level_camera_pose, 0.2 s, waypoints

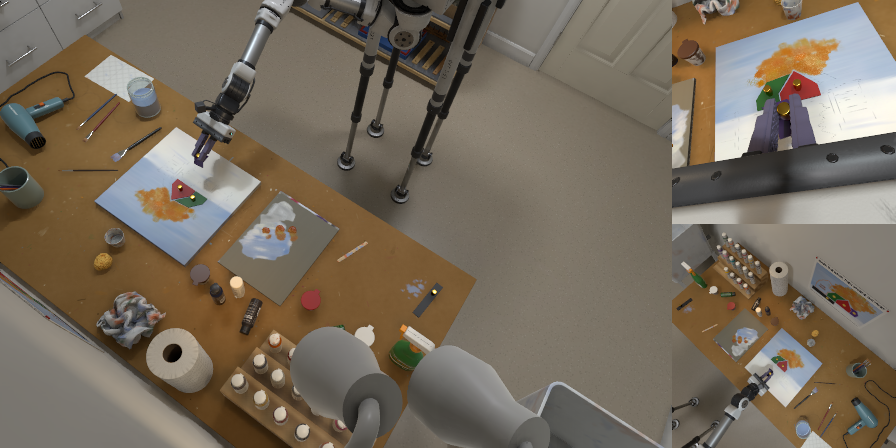R -304 1174 812, -48 58 -66, -80 1 60, 14. Base. Camera 2065, 8 89 45, 100 -9 0
R424794453452558434420501560014 B500500500

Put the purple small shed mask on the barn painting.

R404799448453558433418500557000
